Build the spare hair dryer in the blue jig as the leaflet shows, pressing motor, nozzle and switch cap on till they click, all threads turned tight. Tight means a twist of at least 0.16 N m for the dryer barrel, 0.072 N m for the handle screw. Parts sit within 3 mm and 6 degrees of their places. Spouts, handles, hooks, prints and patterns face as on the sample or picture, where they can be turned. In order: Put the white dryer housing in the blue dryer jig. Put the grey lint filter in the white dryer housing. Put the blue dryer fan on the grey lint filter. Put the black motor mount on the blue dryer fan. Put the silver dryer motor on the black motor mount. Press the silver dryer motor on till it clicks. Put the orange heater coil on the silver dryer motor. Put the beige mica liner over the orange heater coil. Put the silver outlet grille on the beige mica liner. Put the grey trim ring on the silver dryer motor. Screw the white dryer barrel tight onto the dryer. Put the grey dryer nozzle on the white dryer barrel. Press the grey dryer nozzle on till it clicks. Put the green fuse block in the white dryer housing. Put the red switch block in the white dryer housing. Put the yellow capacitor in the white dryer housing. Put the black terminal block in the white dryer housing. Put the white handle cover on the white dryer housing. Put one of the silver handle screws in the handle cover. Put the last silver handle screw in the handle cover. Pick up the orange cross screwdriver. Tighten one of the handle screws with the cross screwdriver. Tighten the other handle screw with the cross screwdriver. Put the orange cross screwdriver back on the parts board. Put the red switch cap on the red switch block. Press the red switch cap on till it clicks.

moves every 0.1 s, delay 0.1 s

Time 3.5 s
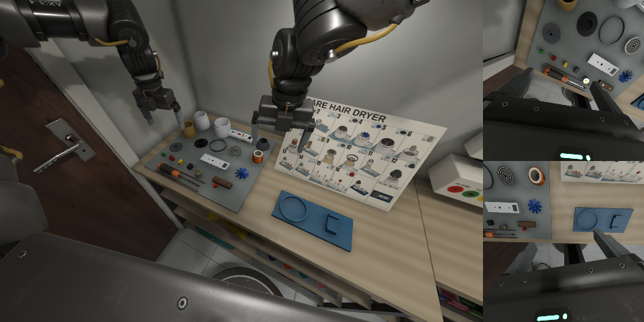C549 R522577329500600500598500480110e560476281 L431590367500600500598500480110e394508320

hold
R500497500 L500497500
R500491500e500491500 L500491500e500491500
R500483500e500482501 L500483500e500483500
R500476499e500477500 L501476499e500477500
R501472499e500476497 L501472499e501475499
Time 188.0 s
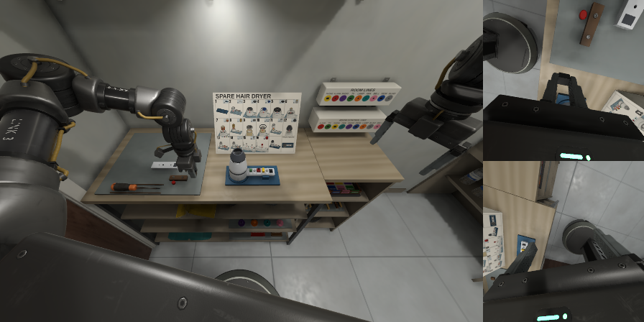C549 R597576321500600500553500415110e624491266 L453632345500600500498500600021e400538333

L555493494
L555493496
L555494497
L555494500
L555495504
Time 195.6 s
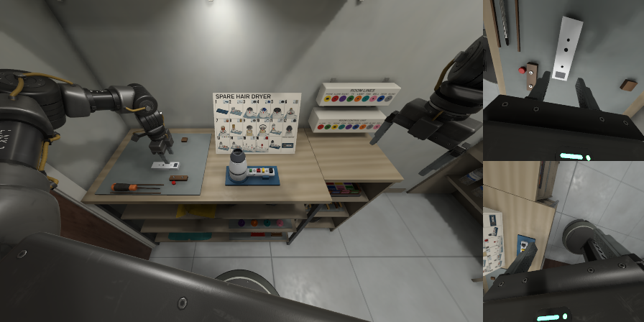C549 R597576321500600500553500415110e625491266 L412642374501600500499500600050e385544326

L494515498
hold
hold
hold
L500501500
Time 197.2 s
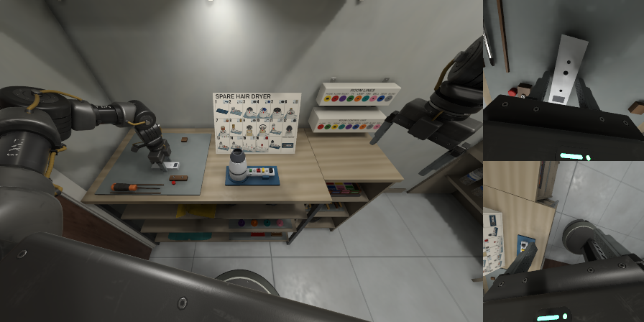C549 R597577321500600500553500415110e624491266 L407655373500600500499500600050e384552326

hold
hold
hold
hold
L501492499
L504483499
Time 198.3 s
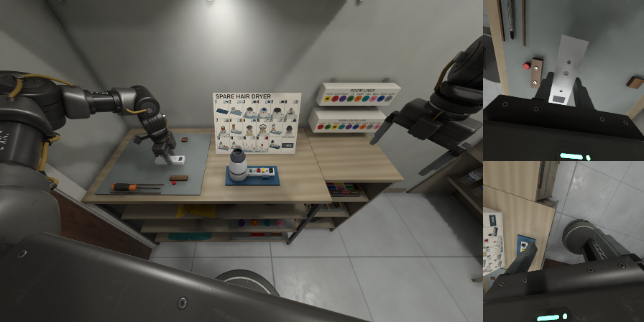C549 R597576321500600500553500415110e625491266 L420640371500600501498499600037e386544327

L550475491e526484512
L550475491e529483512
L550474491e532484512
L550471492e533480510
L548469492e537473508
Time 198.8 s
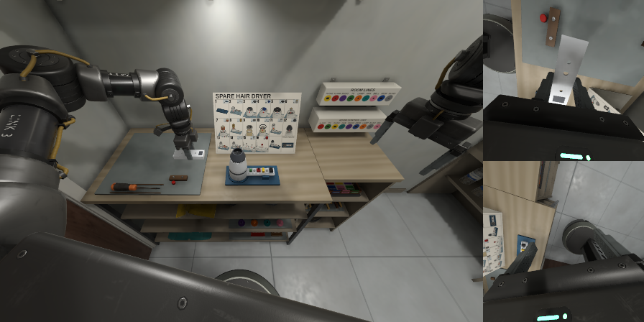C549 R597576321500600500553500415110e624491266 L446626367500600500498500600037e399535333

L546466493e536470505
L543463494e534471502
L541461495e535467498
L538459496e534466495
L537457497500499500500e535466492
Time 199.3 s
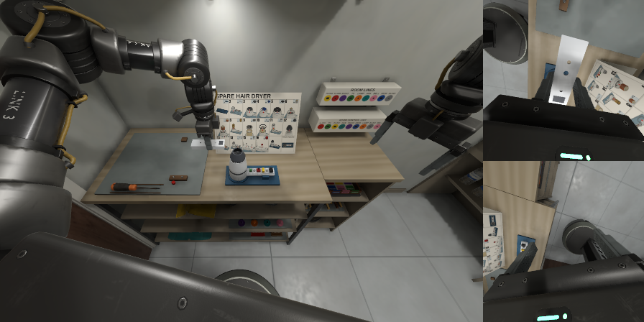C549 R597576321500600500553500415110e624491266 L469607364500600500498500600037e417520335

L538457497e536467490
L540459498e539471489
L542464498
L544476499
L544490499
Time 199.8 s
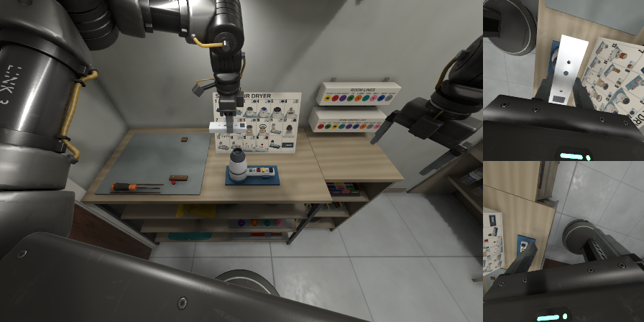C549 R597576321500600500553500415110e624491266 L490586363500600500497500600037e437504330

L545509500
L543526500
L538539500
L532545500
L526550499
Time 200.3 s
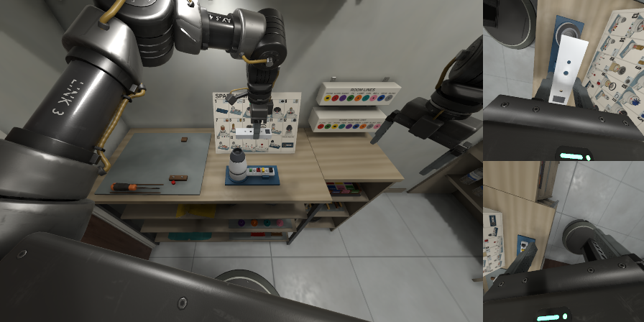C549 R597576321500600500553500415110e624491265 L512597363500600500498500600037e458511331

L521553499
L516555500
L512555500
L508554500
L505551500
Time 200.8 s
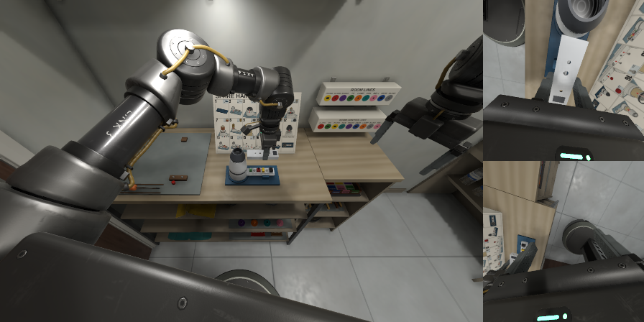C549 R597576321500600500553500415110e624491265 L522625363500600500498500600037e470530334

L502539500
L501525500500500500500
L500512500
hold
hold
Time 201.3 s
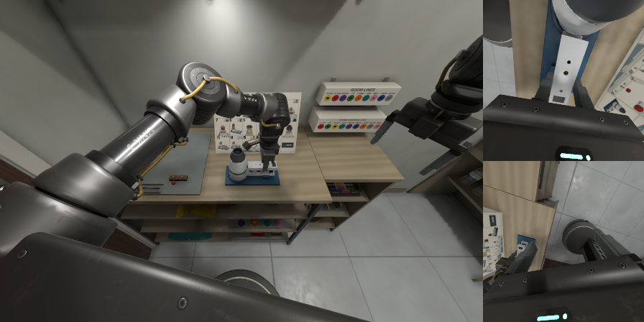C549 R597576321500600500553500415110e624491265 L523640363500600500498500600037e474543334

hold
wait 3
L500501500
L499503500
L499505499
L499505499
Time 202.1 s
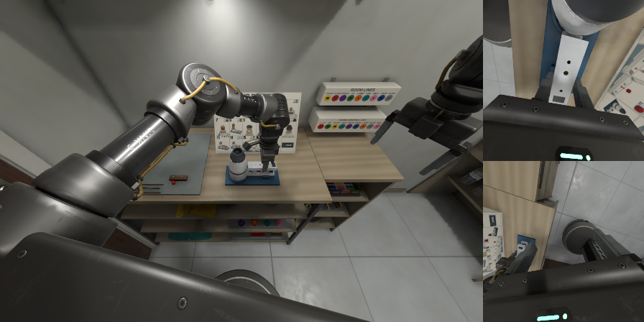C549 R597576321500600500553500415110e624491266 L522641363500600500498500600037e474544334

L500505500
L499506500
L499506499
L498506499
L498505500
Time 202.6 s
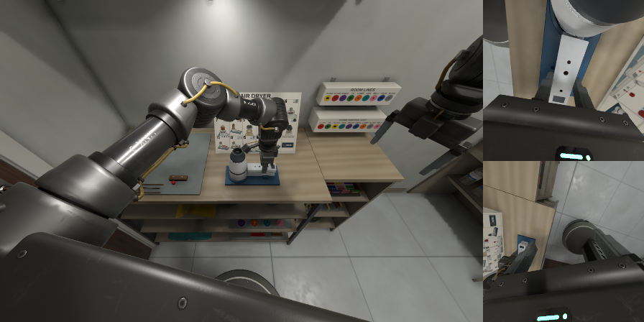C549 R597576321500600500553500415110e624491265 L522644363500600500498500600037e474546334

L499505500
L500505500
L500506500
L500506500
L500505500
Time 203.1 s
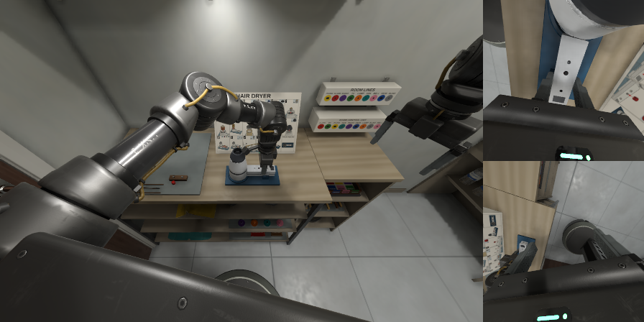C549 R597576321500600500553500415110e624491266 L522647363500600500498500600037e474548334

L500503500
hold
hold
L499501500500500500510
L499501500500500500507
hold
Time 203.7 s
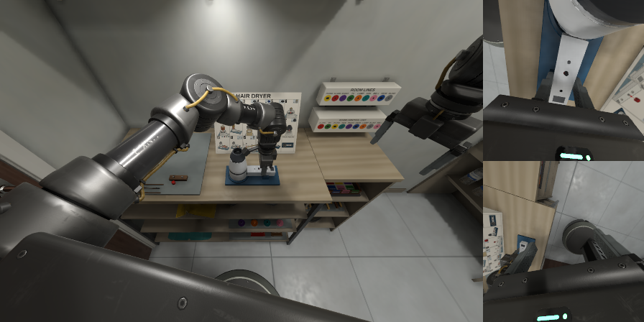C549 R597576321500600500553500415110e624491266 L522648363500600500498500600043e474549334

hold
L500498500
L500491500
L500483499
L497476497
L493471492
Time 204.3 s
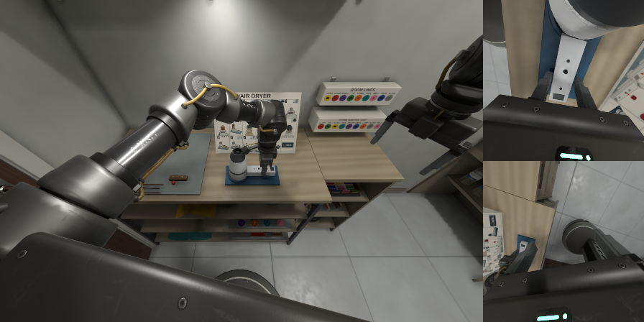C549 R597576321500600500553500415110e624491265 L522645363500600500497500600044e474546335

L482471481
L473474471499500500477
L466479465
L462483464
L457489468
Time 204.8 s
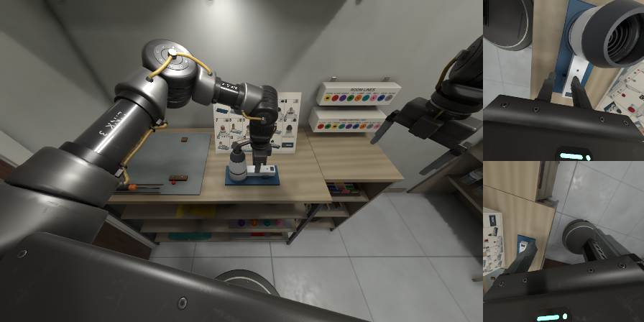C549 R597576321500600500553500415110e624491266 L512631352500600500497500600025e458534338

L452494475
L448499486
L445503496
L444506504
L445508509
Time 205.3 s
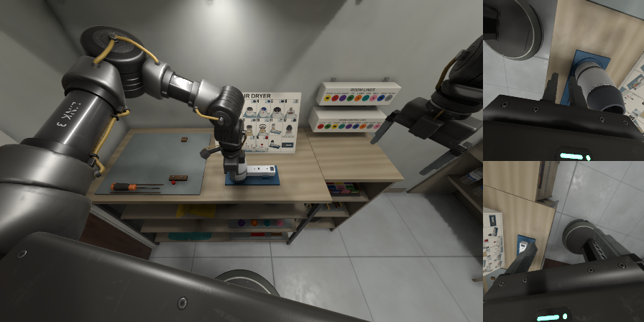C549 R597576321500600500553500415110e624491266 L487628341500600500497500600021e433530340

L447509512
L448509514
L447510515e456504489
L447512516e458503487
L448514516
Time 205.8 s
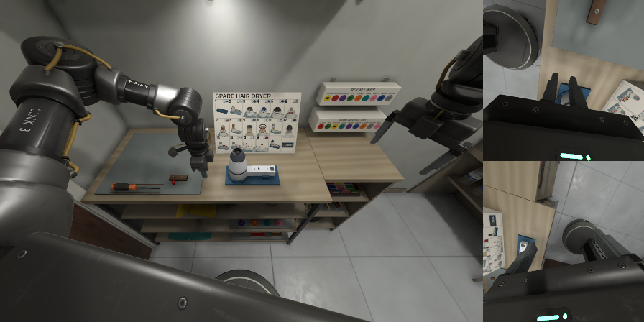C549 R597576321500600500553500415110e624491265 L459633347500600499498501600021e407533335

L450516516e461518486
L455520515e465523487
L461524512
L475523507
L489518504
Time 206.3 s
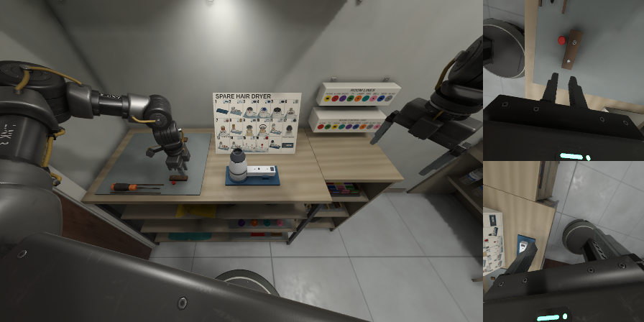C549 R597576321500600500553500415110e625491266 L434643354500600499497501600021e389542329

L497510501e497511499
hold
hold
hold
L500503500
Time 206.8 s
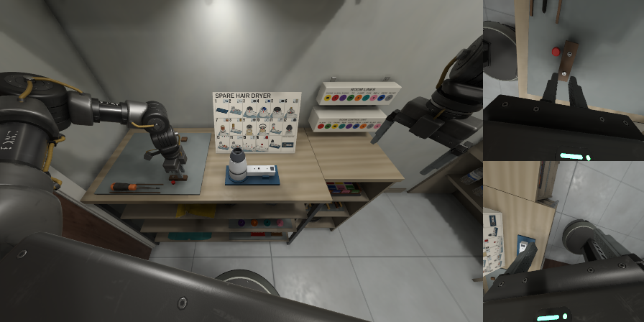C549 R597576321500600500553500415110e624491265 L431647355500600499498501600021e387545328

L501507500
L501510500
L501510500
L500507500501500500500
L500504499
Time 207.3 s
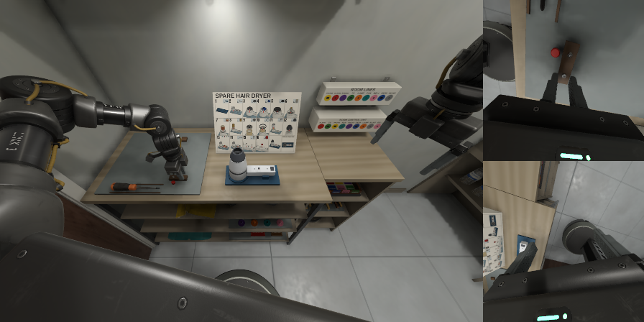C549 R597576321500600500553500415110e624491265 L431651355500600499498501600021e388547328

hold
L500500500
L500500500500500500486
hold
hold
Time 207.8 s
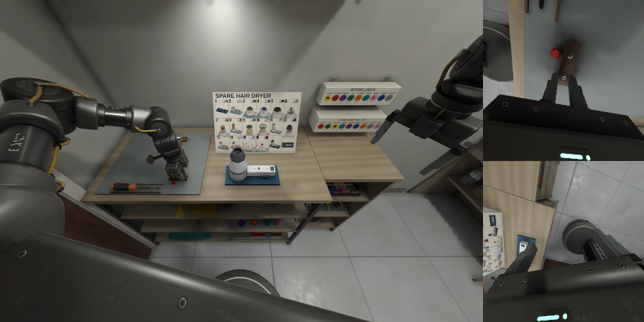C549 R597576321500600500553500415110e624491265 L431652355500600500498500600014e388548328

L500500500
hold
L500500500500500500497
hold
hold
L500492500
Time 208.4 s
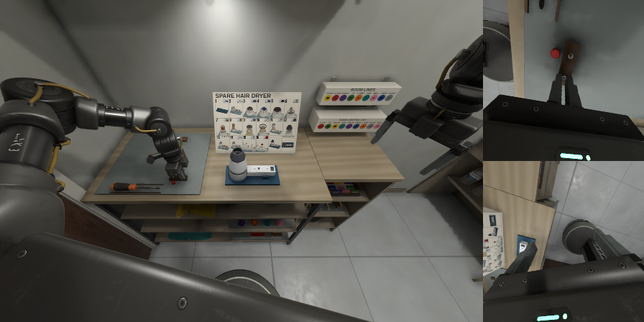C549 R597576321500600500553500415110e624491265 L431652355500600500498500600008e388548328

L501484500
L507476498
L516472495
L531472492
L543475489
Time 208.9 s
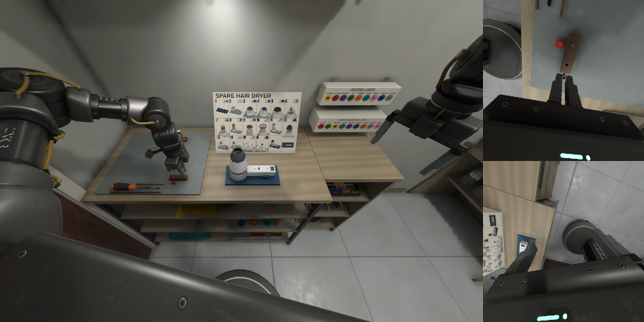C549 R597576321500600500553500415110e624491265 L436642354500600500498500600008e389543328

L550480487e537485516
L551483487
L551486487
L553488487
L553489488
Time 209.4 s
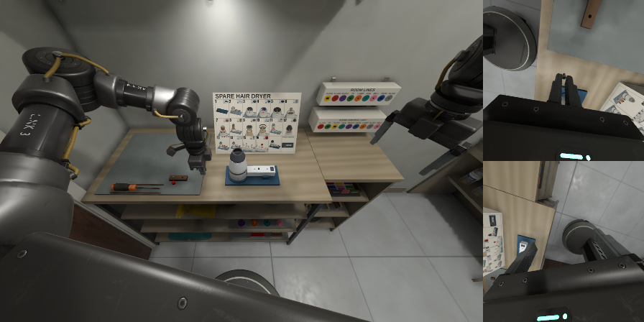C549 R597576321500600500553500415110e624491266 L462632348500600500498500600008e406537336

L553490490
L553491493
L554492495e553493503
L555494501
L554497507
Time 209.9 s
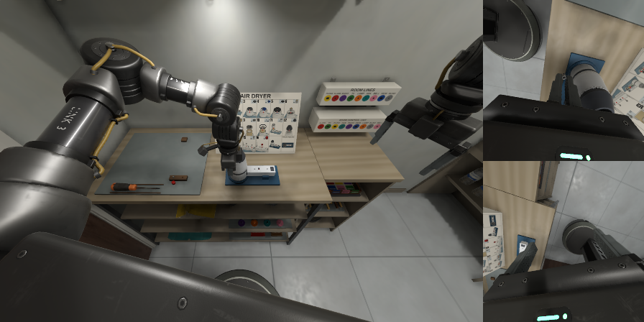C549 R597576321500600500553500415110e624491265 L490628344500600500498500600008e432534340

L552500515
L550504522
L546509527
L545513529
L539518527
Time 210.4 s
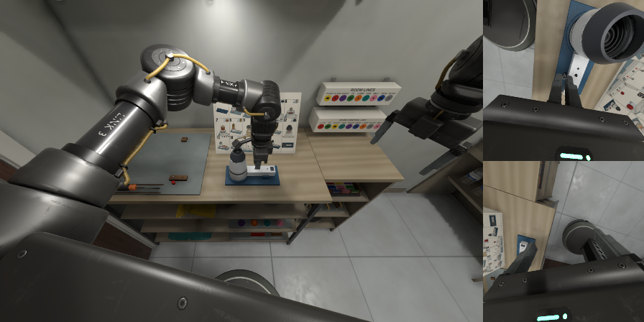C549 R597576321500600500553500415110e624491265 L516630355500600499497500600008e460537338

L532523523
L519523515
L507519507
L500511503
hold
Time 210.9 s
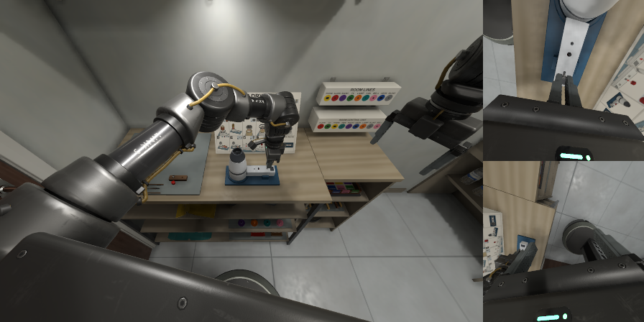C549 R597576321500600500553500415110e624491265 L528640363500600500497500600008e479547332

hold
hold
hold
hold
hold
L499501500
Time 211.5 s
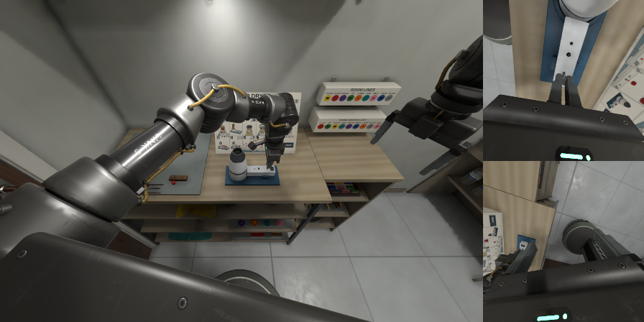C549 R597576321500600500553500415110e624491265 L528640363500600500498500600008e479548332

L500503500
L500505500
L500506500
L500506500
L500506500
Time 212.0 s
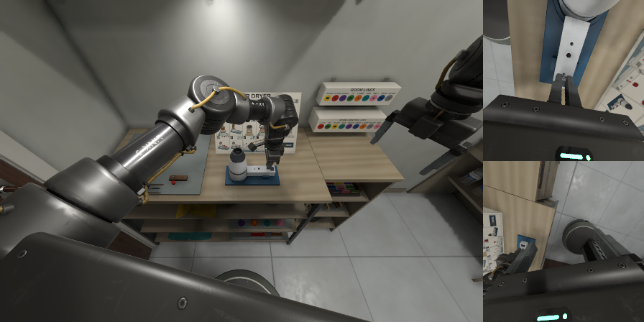C549 R597576321500600500553500415110e624491265 L528642363500600500498500600008e479549332

L499505500
L499504500
hold
L500500500
hold
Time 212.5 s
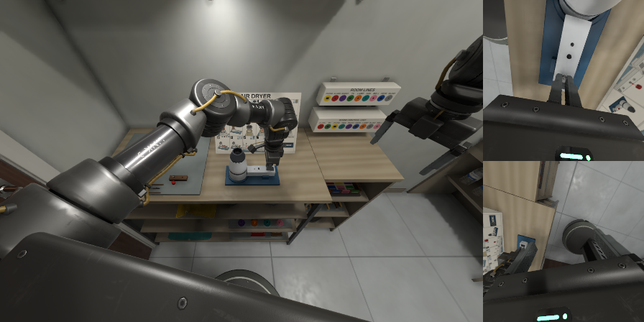C549 R597576321500600500553500415110e624491266 L528644363500600500498500600008e480550332

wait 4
L499500500500500500508
hold
hold
hold
L500497500
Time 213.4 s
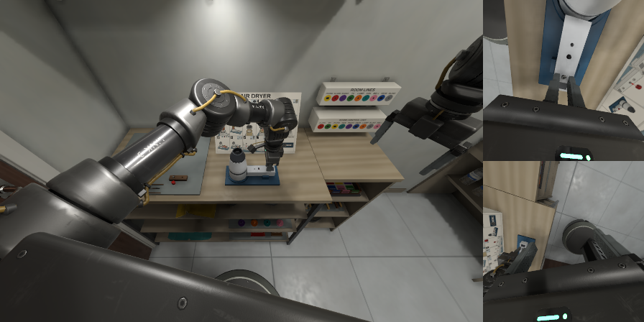C549 R597576321500600500553500415110e624491265 L528644363500600500498500600016e480550332

L499489499
L495480496
L484473489
L473472480499500500505
L463474473
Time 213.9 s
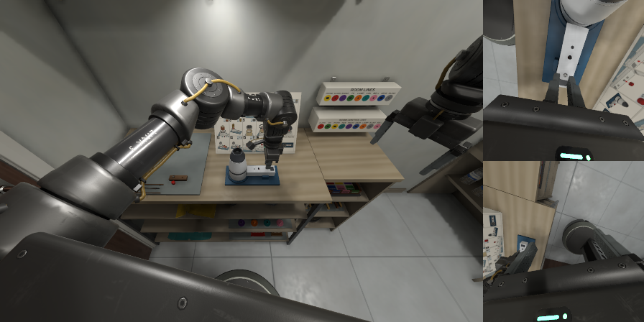C549 R597576321500600500553500415110e624491265 L525637361500600500498500600016e474544334

L457481470
L452487469500500500500
L449493472
L446497479
L443501488
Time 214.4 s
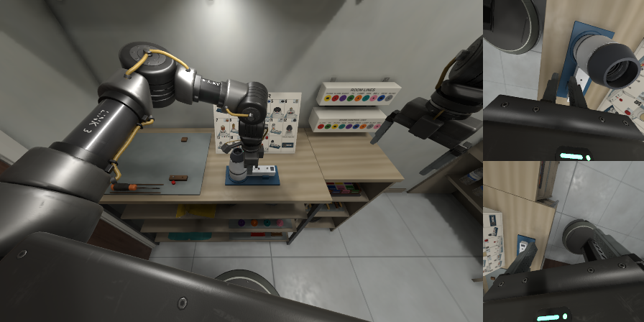C549 R597576321500600500553500415110e624491266 L503628346500600501498499600021e447536340

L442504497
L442505502e445500496
L442506506e448499492
L443506509
L443507511
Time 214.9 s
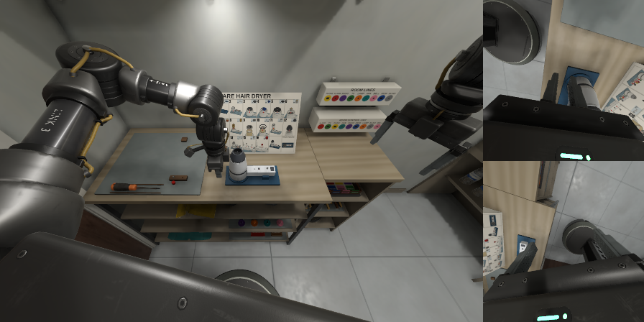C549 R597576321500600500553500415110e624491265 L473629344500600500498500600021e418535339

L443507512
L444510512
L444512513
L446513514
L448517513e466508482
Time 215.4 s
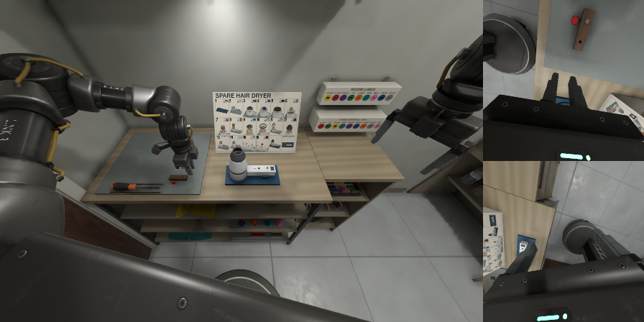C549 R597575321500600500553500415110e624491265 L444633350500600500498500600021e392538330

L453522511e474510485
L461525509e482512489
L477524506
L490517503
L497509500
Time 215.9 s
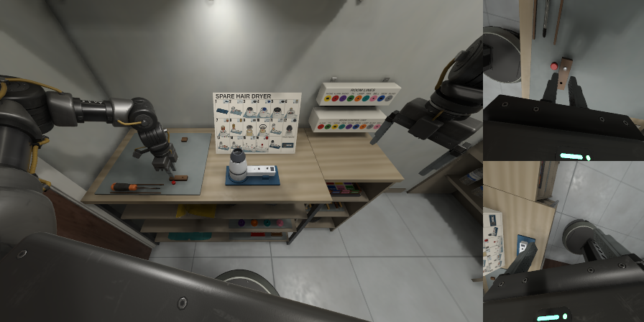C549 R597576321500600500553500415110e625491266 L422645355500600500498500600021e381545323

L500502500
hold
hold
hold
hold
L501499500
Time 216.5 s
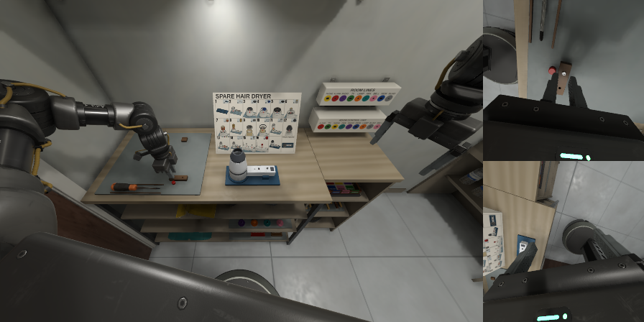C549 R597576321500600500553500415110e624491266 L421648355500600500498500600021e380546323

hold
hold
hold
L500504500
L500508500
L500511500
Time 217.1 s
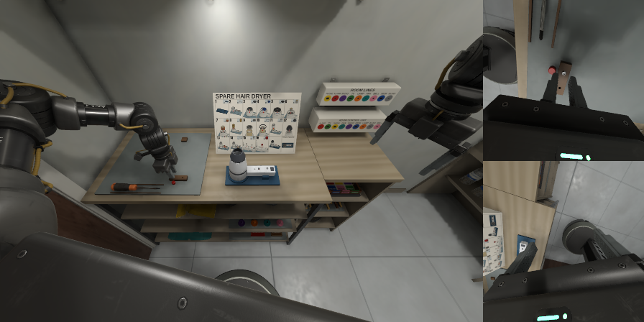C549 R597576321500600500553500415110e624491266 L421649355500600500498500600021e380547323

L500511500
L500508499
L500504500
hold
hold
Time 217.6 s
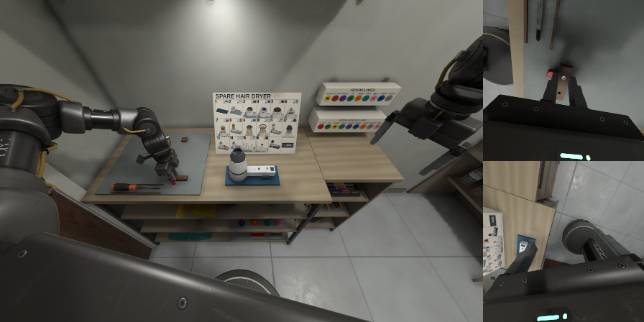C549 R597576321500600500553500415110e624491266 L421653355500600500498500600021e381549324

L500500499500500500486
hold
L500500500
hold
hold
hold
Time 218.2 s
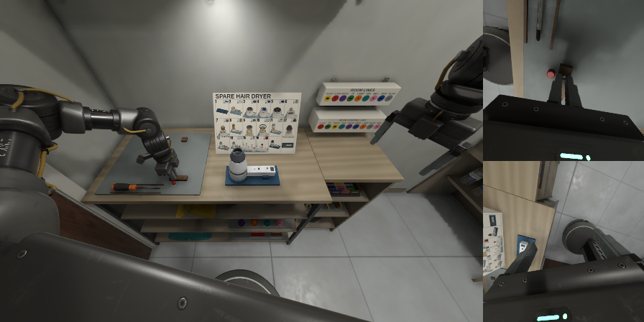C549 R597576321500600500553500415110e624491266 L421653355500600500498500600008e381549324

L500493500
L501484499
L507473498
L515467496
L528466494
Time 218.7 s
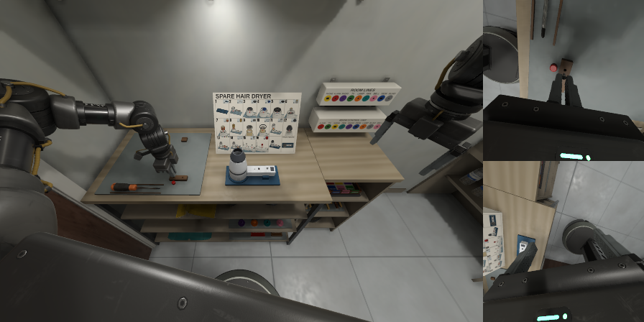C549 R597576321500600500553500415110e625491266 L423645355500600500498500600008e381546323

L540469491
L547475490e529482516
L550479489
L550482488
L551484488
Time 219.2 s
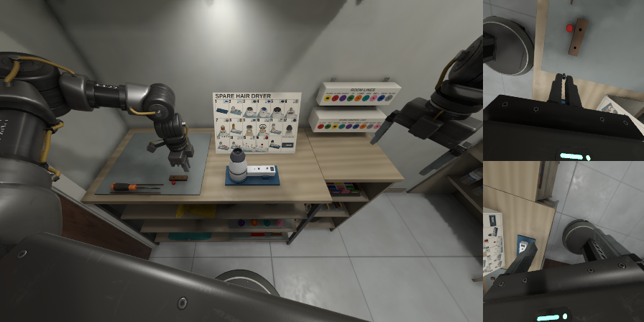C549 R597576321500600500553500415110e624491265 L445631350500600500498500600008e392537329

L552486488
L551487489
L553487489e548487511
L553487491e552479507
L553487494e551480504
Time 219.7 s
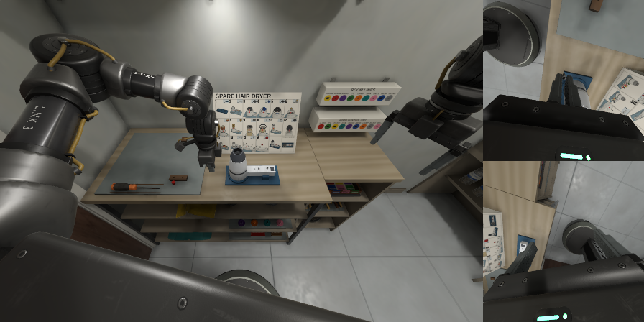C549 R597576321500600500553500415110e624491265 L472623345500600500498500600008e414532337

L553486497e550486502
L551486505e547491500
L548487513e545494498
L542496523e541502498
L536506529e539508498
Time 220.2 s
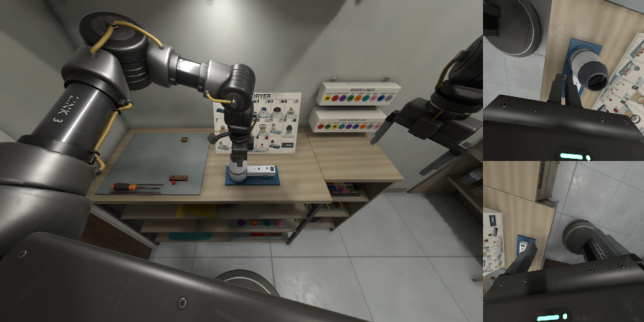C549 R597576321500600500553500415110e624491266 L499617348500600500498500600008e440525339

L531521531
L527533528
L520543523
L513545516
L506537508
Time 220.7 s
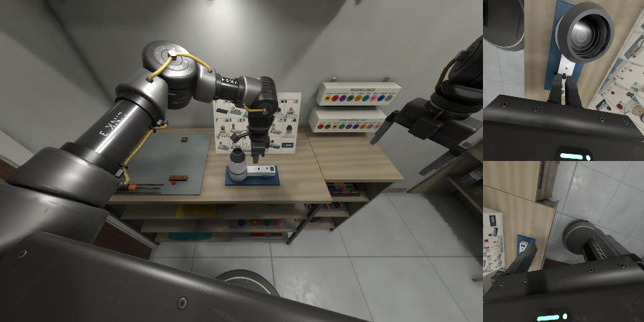C549 R597576321500600500553500415110e624491265 L513631362499600499498501600008e460535338

L501525502
L499512500
L499504500
hold
hold
hold
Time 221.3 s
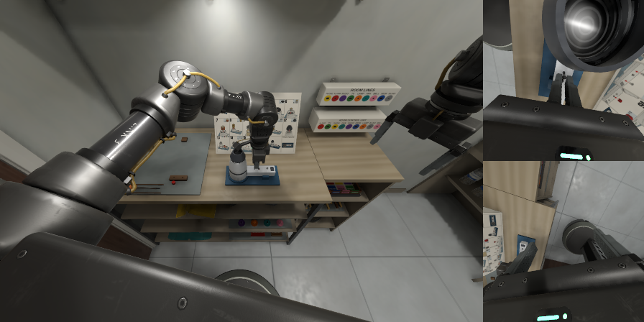C549 R597576321500600500553500415110e624491266 L514640363500600500498500600008e464544338

hold
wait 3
L499502500
L499504500
L499505500
L500506500
